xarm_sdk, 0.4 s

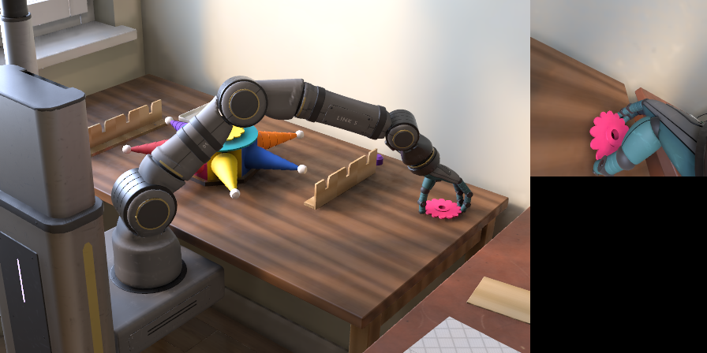R 538 -369 11, 0 -1 -100, 77 -64 1, 72, tips 12 -1 104, 20 84 105, 5 85 105. Base. Camera -812 -1034 844, 68 57 -46, 65 -76 1
arm.set_servo_cartesian([537.6, -369.3, 11.3, 179.6, 0.3, 50.0])
arm.set_gripper_position(763)
arm.move_thumb(12.4, -0.8, 104.2)
arm.move_index(20.3, 83.8, 105.3)
arm.move_middle(5.2, 84.6, 104.8)
base.move(0.0, 0.0, 0.0)

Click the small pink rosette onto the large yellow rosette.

arm.set_servo_cartesian([537.3, -369.1, 10.2, 179.7, 0.3, 50.0])
arm.set_gripper_position(588)
arm.move_thumb(12.4, 6.5, 105.0)
arm.move_index(20.2, 78.9, 106.0)
arm.move_middle(5.2, 79.9, 105.6)
base.move(0.0, -0.2, 0.0)
